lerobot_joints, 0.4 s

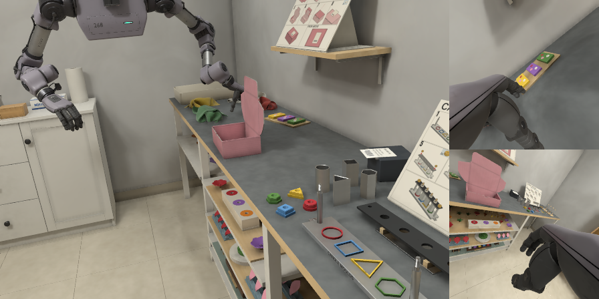R joints -37 29 138 43 -54 -17, 281 -235 973, 3 19 -98, 81 57 14, 47, tips 15 16 124, 23 77 125, 5 78 125, -14 78 122, -35 78 109. L joints -56 44 115 -6 -77 126, 117 538 893, -7 2 -100, 1 -100 -2, 96, tips 15 11 124, 26 -104 125, 5 -105 125, -11 -40 66, -27 -38 60. Torso joints 598. Base. Camera 1798 -161 1318, -89 31 -33, 36 93 -8
{"right_j1.pos": -37.3, "right_j2.pos": 29.3, "right_j3.pos": 137.8, "right_j4.pos": 42.9, "right_j5.pos": -54.5, "right_j6.pos": -17.0, "right_grip.pos": 49, "right_thumb_x.pos": 14.9, "right_thumb_y.pos": 15.9, "right_thumb_z.pos": 124.2, "right_index_x.pos": 23.2, "right_index_y.pos": 77.4, "right_index_z.pos": 125.4, "right_middle_x.pos": 5.0, "right_middle_y.pos": 77.8, "right_middle_z.pos": 125.2, "right_ring_x.pos": -13.6, "right_ring_y.pos": 78.0, "right_ring_z.pos": 121.7, "right_little_x.pos": -34.6, "right_little_y.pos": 78.3, "right_little_z.pos": 109.5, "left_j1.pos": -55.8, "left_j2.pos": 44.1, "left_j3.pos": 115.3, "left_j4.pos": -6.0, "left_j5.pos": -77.3, "left_j6.pos": 125.5, "left_grip.pos": 100, "left_thumb_x.pos": 15.3, "left_thumb_y.pos": 10.6, "left_thumb_z.pos": 123.6, "left_index_x.pos": 25.8, "left_index_y.pos": -104.4, "left_index_z.pos": 124.8, "left_middle_x.pos": 5.0, "left_middle_y.pos": -104.9, "left_middle_z.pos": 125.3, "left_ring_x.pos": -11.3, "left_ring_y.pos": -39.7, "left_ring_z.pos": 66.0, "left_little_x.pos": -27.0, "left_little_y.pos": -37.5, "left_little_z.pos": 59.6, "t1.pos": 598.4, "forward.pos": 0.0, "left.pos": 0.0, "turn_left.pos": 0.0}

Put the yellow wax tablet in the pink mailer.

{"right_j1.pos": -37.4, "right_j2.pos": 29.4, "right_j3.pos": 137.9, "right_j4.pos": 42.8, "right_j5.pos": -54.4, "right_j6.pos": -16.9, "right_grip.pos": 49, "right_thumb_x.pos": 14.9, "right_thumb_y.pos": 15.7, "right_thumb_z.pos": 124.2, "right_index_x.pos": 23.6, "right_index_y.pos": 77.4, "right_index_z.pos": 125.4, "right_middle_x.pos": 5.0, "right_middle_y.pos": 78.1, "right_middle_z.pos": 125.1, "right_ring_x.pos": -13.8, "right_ring_y.pos": 78.1, "right_ring_z.pos": 121.7, "right_little_x.pos": -35.1, "right_little_y.pos": 78.8, "right_little_z.pos": 109.4, "left_j1.pos": -59.5, "left_j2.pos": 61.7, "left_j3.pos": 96.6, "left_j4.pos": 10.7, "left_j5.pos": -59.1, "left_j6.pos": 136.6, "left_grip.pos": 100, "left_thumb_x.pos": 15.2, "left_thumb_y.pos": 10.6, "left_thumb_z.pos": 123.9, "left_index_x.pos": 25.9, "left_index_y.pos": -103.7, "left_index_z.pos": 125.3, "left_middle_x.pos": 5.0, "left_middle_y.pos": -105.2, "left_middle_z.pos": 125.3, "left_ring_x.pos": -11.2, "left_ring_y.pos": -39.8, "left_ring_z.pos": 65.9, "left_little_x.pos": -26.9, "left_little_y.pos": -37.3, "left_little_z.pos": 59.9, "t1.pos": 598.2, "forward.pos": 0.2, "left.pos": -0.2, "turn_left.pos": 0.0}
